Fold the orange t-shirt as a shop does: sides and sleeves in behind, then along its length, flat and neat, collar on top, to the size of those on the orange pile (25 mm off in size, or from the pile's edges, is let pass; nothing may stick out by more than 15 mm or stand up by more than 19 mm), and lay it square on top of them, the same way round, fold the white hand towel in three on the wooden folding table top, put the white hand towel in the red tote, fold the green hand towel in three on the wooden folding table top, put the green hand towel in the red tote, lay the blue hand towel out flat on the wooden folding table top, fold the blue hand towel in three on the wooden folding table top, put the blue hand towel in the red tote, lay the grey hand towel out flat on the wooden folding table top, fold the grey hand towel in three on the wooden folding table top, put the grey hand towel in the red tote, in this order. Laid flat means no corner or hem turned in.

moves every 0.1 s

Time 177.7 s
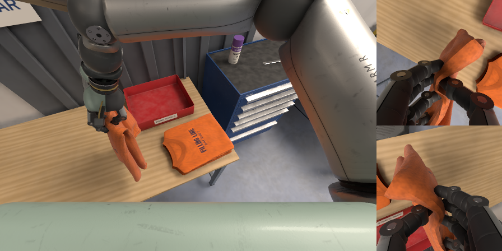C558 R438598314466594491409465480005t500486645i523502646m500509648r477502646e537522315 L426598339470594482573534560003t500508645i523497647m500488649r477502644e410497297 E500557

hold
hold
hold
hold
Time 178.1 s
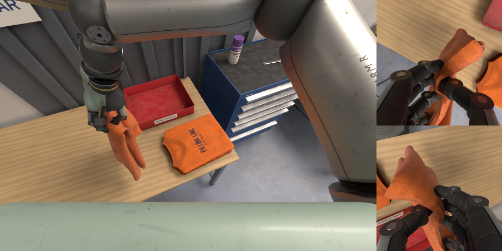C558 R438598314466594491409465480005t500486645i523502646m500509648r477502646e537522315 L427598339470594482572534560003t500508645i523497647m500488649r477502644e409497297 E500557

hold
hold
hold
hold
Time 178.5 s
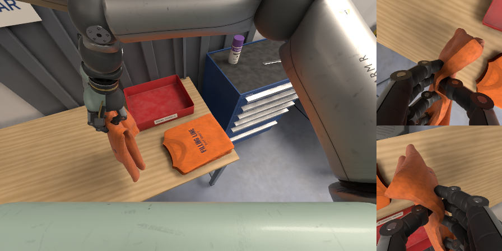C558 R438598314466594491409465480005t500486645i523502646m500509648r477502646e537522315 L427598339470594482573534560003t500508645i523497647m500488649r477502644e410497297 E500557

hold
hold
hold
hold
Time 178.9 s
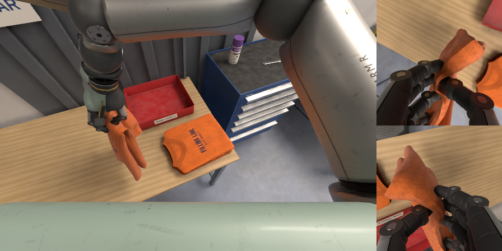C558 R438598314466594491409465480005t500486645i523502646m500509648r477502646e537522315 L427598339470594482572534560003t500508645i523497647m500488649r477502644e409497297 E500557

hold
hold
hold
hold
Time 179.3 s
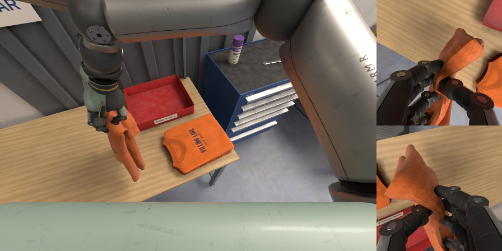C558 R438598314466594491409465480005t500486645i523502646m500509648r477502646e537522315 L427598339470594482572534560003t500508645i523497647m500488649r477502644e410497297 E500557

hold
hold
hold
hold
hold
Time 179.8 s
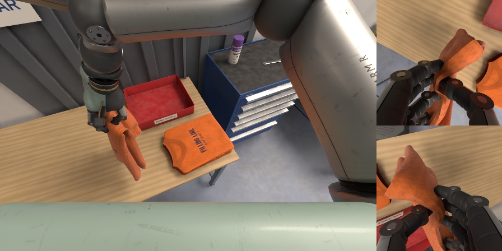C558 R438598314466594491409465480005t500486645i523502646m500509648r477502646e537522315 L427598339470594482572534560003t500508645i523497647m500488649r477502644e409497297 E500557

R501505495 L500505495
R500512490 L499511491
R499517487 L499516488
R499518487 L499519487
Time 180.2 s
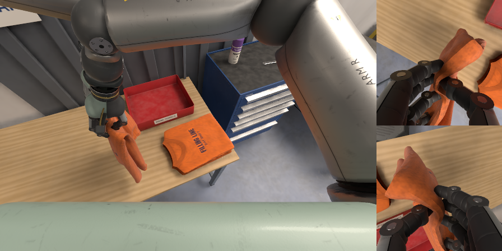C558 R438602312466594491409465480005t500486645i523502646m500509648r477502646e536525315 L426602337470594482572534560003t500508645i523497647m500488649r477502644e407499298 E500557

R501520487 L500521488
R503522488501500500500 L502522490
R507522493 L507522494500500499500
R511521498 L510521498501499499500
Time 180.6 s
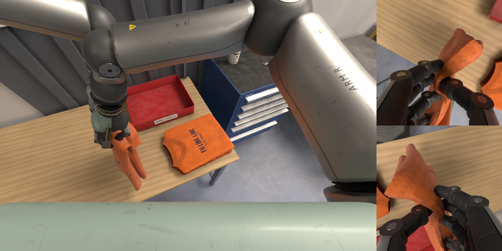C558 R439613308466594492409465479005t500486645i523502646m500509648r477502646e536531317 L427613333471594482573534560003t500508645i523497647m500488649r477502644e405504301 E500557

R515521502500500499500 L513520502501499499500
R516520504501500499500e509508504 L516520504501500499500
R517520505501500499500e508506503 L517520505501500499500
R518521505 L518520506501500498500
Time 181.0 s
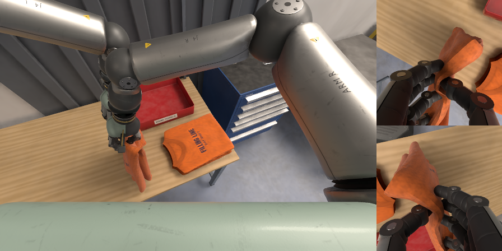C558 R444621309467594493408466479005t500486645i523502646m500509648r477502646e540535318 L432621334472594483573533560003t500508645i523497647m500488649r477502644e409510306 E500557

R518520506501500499500 L517519507
R518519506501500498500 L518519507501500499500
R518519507501500498500 L518519506501500499500e508522513
R518519506 L518519506501500498500
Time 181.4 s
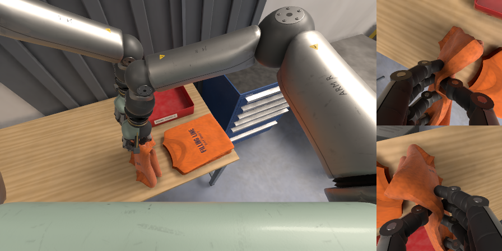C558 R451630312469595494408468479005t500486645i523502646m500509648r477502646e544539320 L439630338473595484573531560003t500508645i523497647m500488649r477502644e413518312 E500557

R518519506500500499500 L517519507501500498500
R519519507501500498500 L518518507502500499500
R519519507 L519519506502500499500
R519519506501500499500 L518519506501500498500
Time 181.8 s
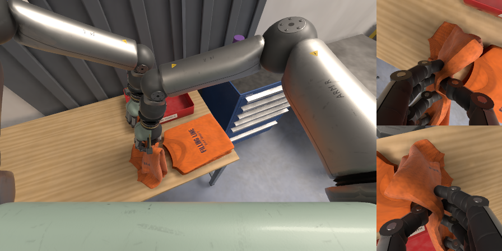C558 R460640316471596495407471478005t500486645i523502646m500509648r477502646e549543321 L447640341476596485574528561003t500508645i523497647m500488649r477502644e419525316 E500557

R518519506501500499500 L518519507501500498500e513522509
R518519507501500498500 L518518507e510525508
R518519507 L518518507501500499500
R518519507501500498500e508508501 L518519507501500498500
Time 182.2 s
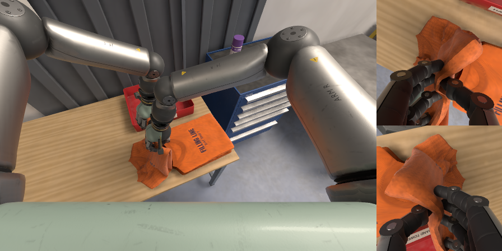C558 R467649320473596496406473478005t500486645i523502646m500509648r477502646e554547321 L455649345478596486575526561003t500508645i523497646m500488649r477502644e424534319 E500557

R519518507e508505501 L519519507502500498500
R519519506501501498500 L518519506502500498500
R519519506501501498500 L518518507
R519518507501500498500 L518518507501500498500e515525503
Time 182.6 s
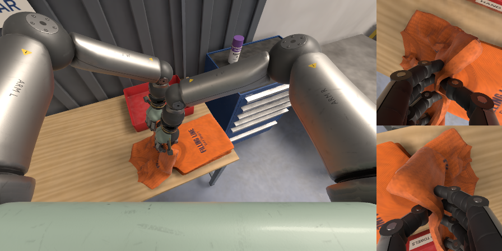C558 R475658323476597497406476478005t500486645i523502645m500509648r477502646e557551322 L463658348480597487575523561003t500508645i523497646m500488649r477502644e431542321 E500557

R519518508501500498500 L519517507501500498500e512527503
R519518506501500498500 L518518507502500498500
R519518506501500498500 L518518507502500498500
R518518507501500498500 L518518506501500498500
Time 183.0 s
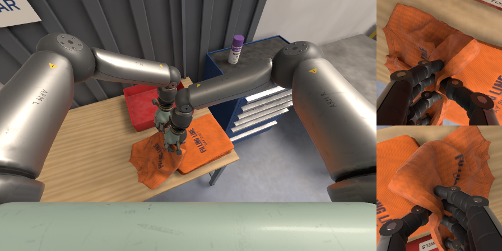C558 R483666327479598498405479477005t500486645i523502645m500509648r477502646e561555321 L471666352483598489576520562003t500508645i523497646m500488648r477502644e437551322 E500557

R519518507501500498500 L519517507501500498500
R520517507501500498500 L519517508502500498500
R520517508501500498500 L520516508502500498500
R520515507501500499500e506505499 L520515507501500498500e520524496
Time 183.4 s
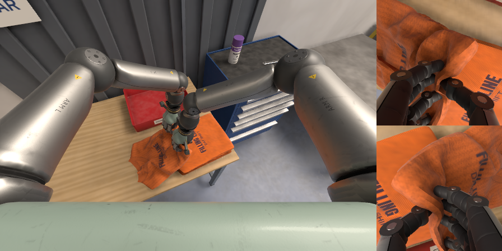C558 R491674330481598499404482477005t500486645i523502645m500509648r477501646e564558321 L479674356486598490577517562003t500508645i523497646m500488648r477502644e445558322 E500557

R521515507502500498500 L521515507501499498500
R521514508 L520515507502499498500
R520514507501500498500e512512497 L520513508502500498500
R519512507e514516496 L518512507501500498500
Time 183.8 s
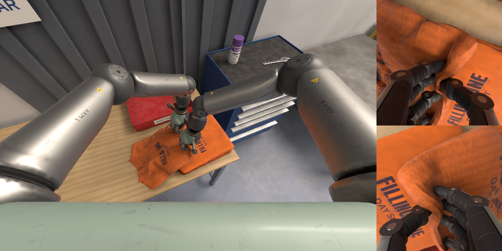C558 R500680334484599501404484476005t500486645i523502645m500508648r477502646e568561320 L488680359489599491577514562003t500509645i523497646m500488648r477502644e455567319 E500557

R517511506501501498500 L517510506e528522489
R514509505 L513508505501500499500e526522489
R508505502 L507505502
hold
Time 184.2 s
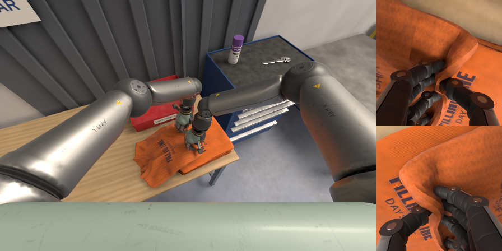C558 R506684337485599502404486477006t500485645i523502645m500508648r477502646e571565319 L493684362490599491577513562003t500509645i523497646m500488648r477502644e464574315 E500557

L499499498
hold
hold
hold
hold
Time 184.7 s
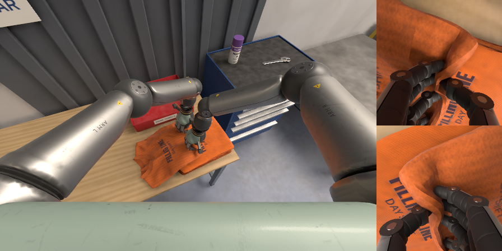C558 R506684337485599502404486477006t500485645i523502645m500508648r477502646e571565319 L494684362490599492577513562003t500509645i523497646m500488648r477502644e464574315 E500557

hold
R500499499
hold
Rt500515492i500499498m500492495r500497497 Lt500487493i500503497m500510495r500498500
Rt500500497i500513501m500506498r500512500 Lt500504498i500488500m500497498r500483502
Rt500486499i500523501m500514498r500524500 Lt500519500i500478501m500485499r500473503
Rt500482500m500517499 Lt500523501i500481501m500483499r500477502
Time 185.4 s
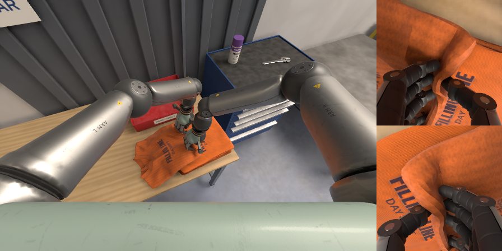C558 R506684337485599502404486477013t500484644i523513646m500514647r477512646e571565319 L494684362490599492577513562012t500513644i523487646m500484647r477489646e464574315 E500557

Rt500483501i500518501m500517500r500518500 Lt500520500i500482500r500481500
Rt500492500i500510500m500510500r500509500 Lt500510500i500490500m500494500r500490500
Rt500497500i500505500m500504500 Li500495500m500498500r500495500
hold
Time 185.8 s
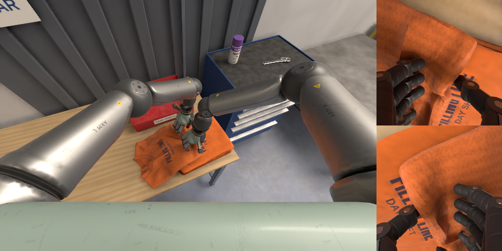C558 R506684337485599502404486477043t500469645i523529646m500529646r477528646e571565319 L494684362490599492577513562042t500530645i523472647m500471647r477472647e464574315 E500557

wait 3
R500498499 L499498497
R500497499 L499497497
R499497499 L499496498
R499497499 L499496498
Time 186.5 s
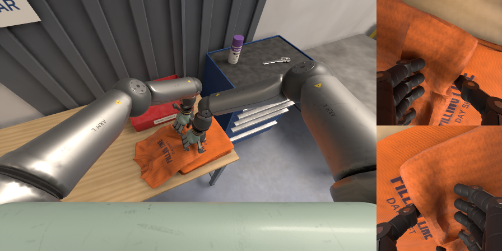C558 R506684337485599502404486477043t500469645i523529646m500529646r477529646e571564319 L494684362490599492577513562042t500531645i523472647m500471647r477471647e463573316 E500557

R500496499 L498496498
R500494499 L498494498
R499493499 L499492498
R499491499 L499490498
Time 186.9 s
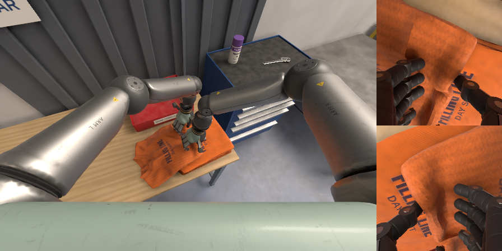C558 R506682337485599502404486477043t500469645i523529646m500529646r477529646e572563319 L494682362490599492577513562042t500531645i523472647m500471647r477471647e462571317 E500557

R500489499 L499488498
R500484499 L499480497
R500479498 L500472495
R499478496 L500472492499504501500
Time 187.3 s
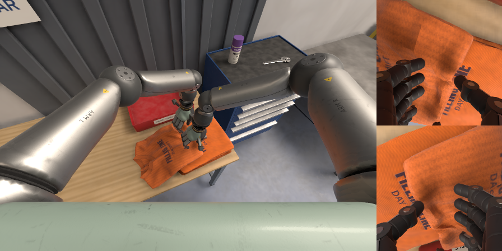C558 R506677336485599502404486477043t500469645i523529646m500529646r477529646e574559320 L494675362490599492577512562042t500531645i523471647m500471647r477471647e457565319 E500557

R499479494 L501478489498509503500
R498482490500501502500 L502483486497513504500
R498485486500503504500 L504487484497514504500
R498488481500503505500e514496497 L504490484497513504500
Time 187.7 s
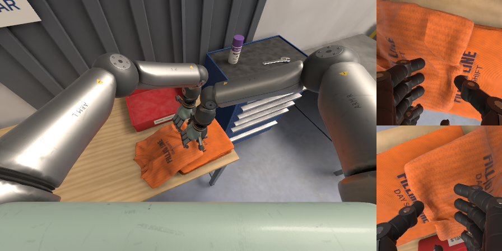C558 R505668333482598502404483479043t500469645i523529646m500529646r477529646e579555319 L495666356484598491586519548042t500531645i523471647m500471647r477471647e458559320 E500557

R497489480501504505500e513496497 L503490484497513504500
R496489479501504505500 L502490483497514504500
R496489479500503505500 L502491483497514504500
R496489479500503505500 L503491483497514504500
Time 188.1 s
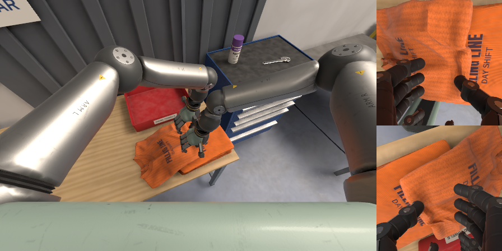C558 R504663324475597504404476484043t500469645i523529646m500529646r477529646e585553317 L496662350476597491592526528042t500531645i523471647m500471647r477471647e462555319 E500557

R496490478500504505500 L503491483497514503500
R496490479500504505500 L503490484498514503500
R496490481501503505500 L503491485498513504500
R497491483501503504500 L502492486497511504500
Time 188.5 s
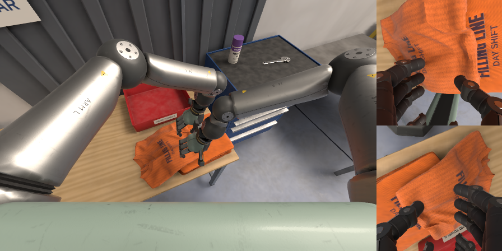C558 R502659316468595507406469489043t500469645i523529646m500529646r477529646e590554315 L498658343469595493595531508042t500531645i523471647m500471647r477471647e465551319 E500557

R497493485500502503500 L501494489498508503500
R497496491 L500496493499504501500
R498498496 L499498496
hold
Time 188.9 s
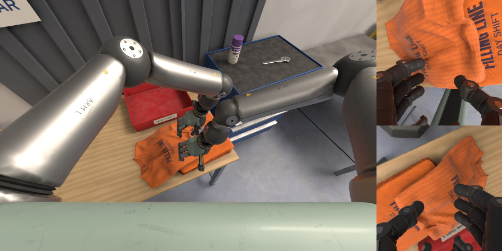C558 R501657312466594507406466490043t500469645i523529646m500529646r477529646e592555315 L498657341466594494594534500042t500531645i523471647m500471647r477471647e467550318 E500557

L498499499500500500500
L499499499
hold
R498500499
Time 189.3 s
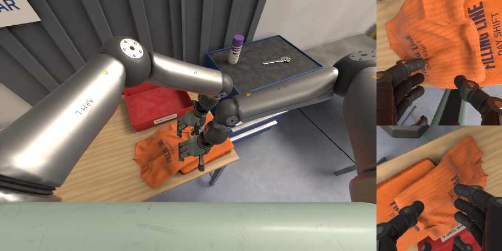C558 R502657312466594507406466490043t500469645i523529646m500529646r477529646e592555315 L499657341466594494594534500042t500531645i523471647m500471647r477471647e467550318 E500557

R497500499e497497502
R497500499
hold
hold
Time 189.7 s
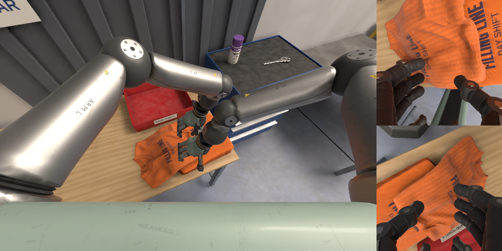C558 R501657312466594507406466490043t500469645i523529646m500529646r477529646e591554315 L499657341466594494594534500042t500531645i523471647m500471647r477471647e467550318 E500557

R499499499
hold
Le500504500
Le496510500
Le496513501
hold
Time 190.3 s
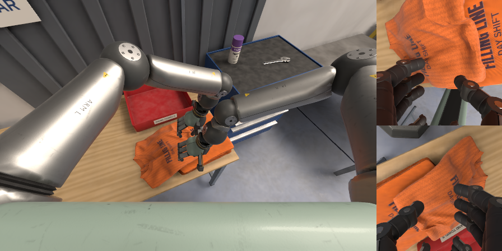C558 R501657312466594507406466490043t500469645i523529646m500529646r477529646e591554315 L498657341466594494594534500042t500531645i523471647m500471647r477471647e466553319 E500557

hold
hold
hold
B500504507
B499511520
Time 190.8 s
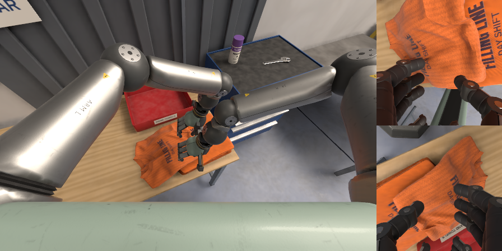C558 R500657312465594507406466490043t500469645i523529646m500529646r477529646e590554315 L498657341466594494594534500042t500531645i523471647m500471647r477471647e465553319 E500557

B498519536
B497527551
B497533561
B496536567
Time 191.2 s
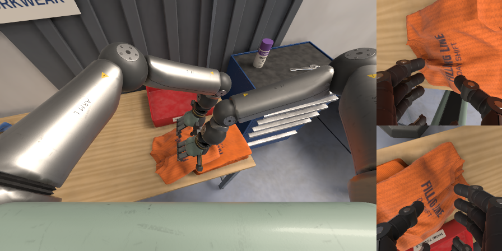C558 R499657312466594507406466490043t500469645i523529646m500529646r477529646e588554315 L497657341466594493594534500042t500531645i523471647m500471647r477471647e463553319 E500557

B496536567
B496534566
B497530558
B497524547
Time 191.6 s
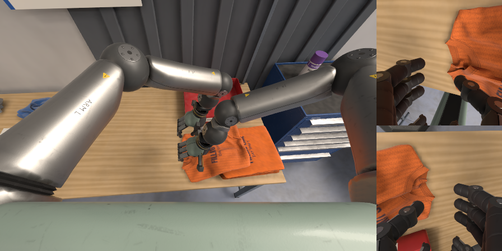C558 R501657312466594507406467490043t500469645i523529646m500529646r477529646e592554315 L499657340466594493594534500042t500531645i523471647m500471647r477471647e467553318 E500557

B498517532
B499509517
hold
hold
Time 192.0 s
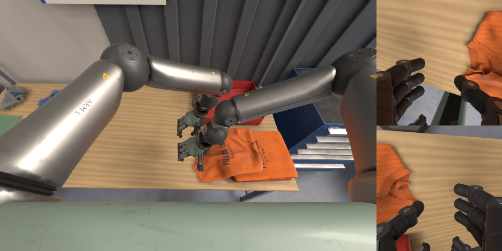C558 R502657312466594507406467490043t500469645i523529646m500529646r477529646e593554315 L499657341467594493594533500042t500531645i523471647m500471647r477471647e468553319 E500557

hold
hold
hold
hold
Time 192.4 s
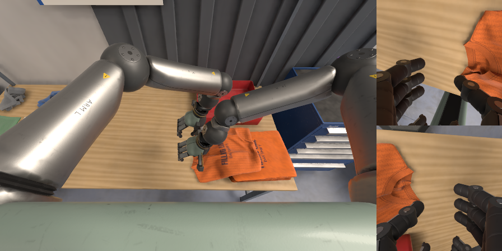C558 R500657312466594507406466490043t500469645i523529646m500529646r477529646e590554315 L498657340466594493594534500042t500531645i523471647m500471647r477471647e465553319 E500557

hold
hold
hold
R500500499 L500500499
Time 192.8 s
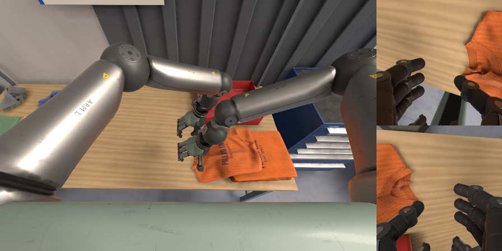C558 R501657312466594507406466490043t500469645i523529646m500529646r477529646e591554315 L499657341466594493594534500042t500531645i523471647m500471647r477471647e466553319 E500557

R499504499e500505500 L499504499e502507500
R498511499e500512500 L498511499e501513500
R498518499e500519500 L498518498e501520500
R499523499e500523500 L499523499e502523499
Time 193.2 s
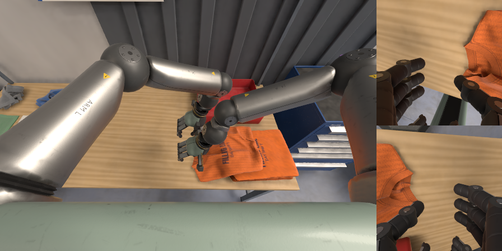C558 R501657312466594507406466490043t500469645i523529646m500529646r477529646e591556316 L498657341466594494594534500042t500531645i523471647m500471647r477471647e466554319 E500557

R500525499e500525500 L499525499e503525499
R500524499e500524500 L499523499e502524499
R499522499e500523500 L499521498e501524499
R499517499e500519500 L499517498e501520500
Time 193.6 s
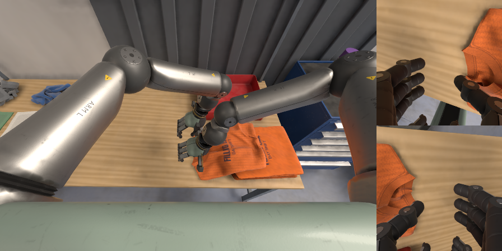C558 R501659312466594507406466490043t500469645i523529646m500529646r477529646e590556315 L498659341466594493594534500042t500531645i523471647m500471647r477471647e466555318 E500557

R499518499e500520500 L498519499e501520500
R499520499e500521500 L499520499e501522500
R499522499e500522500 L499521499e501523499
R499518499e500519500 L499518499e501520500
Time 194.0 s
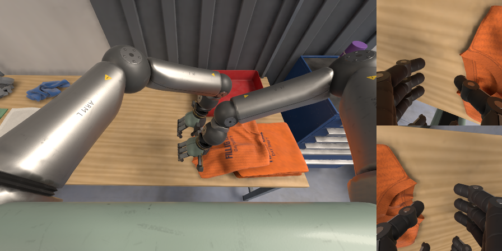C558 R501659312466594507406466490043t500469645i523529646m500529646r477529646e591557315 L499658341466594494594534500042t500531645i523471647m500471647r477471647e466555319 E500557

R499516499e500518500 L499516499e501519500
R499511499e501514500 L499511498e499515500
R499505499 L499504499
L499500499
